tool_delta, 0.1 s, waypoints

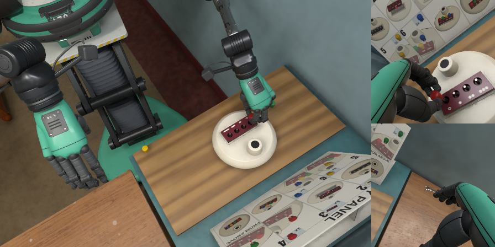R -256 522 223, 0 100 0, 38 0 -93, 96, tips 15 -12 123, 21 106 124, 4 106 125, -13 107 122, -28 104 102. L 93 762 422, -1 100 0, -51 -1 86, 9, tips 16 -37 123, 23 -60 125, 5 -60 124, -10 -42 56, -22 -42 51. Base. Camera 863, -11 88 47, 99 13 0

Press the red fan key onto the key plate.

R500500500 L500500500500500500491t503477490i498513495m501511494r500500500l501501501 B500500500
